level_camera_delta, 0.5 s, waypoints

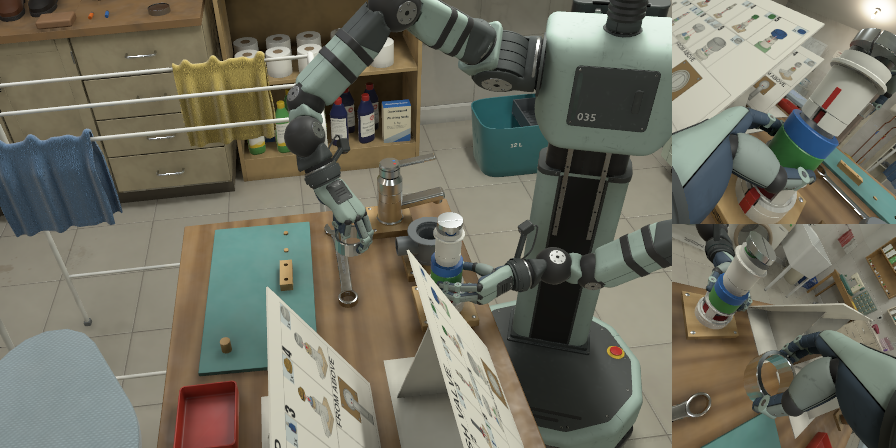R -14 755 911, -1 100 0, 65 0 -76, 52, tips 13 5 105, 20 70 105, 5 69 105, -8 36 47. L 165 860 910, -91 9 40, 40 2 91, 51, tips 15 -8 105, 20 -72 107, 7 -71 105, -9 -37 47. Base. Camera 950, -3 62 78, 100 6 0

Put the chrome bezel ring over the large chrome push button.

R570455500500455499485t501511500i500494500m500495499r500500501 L498509499502501498485t501460488i498510500m498522494r500500500 B500500500
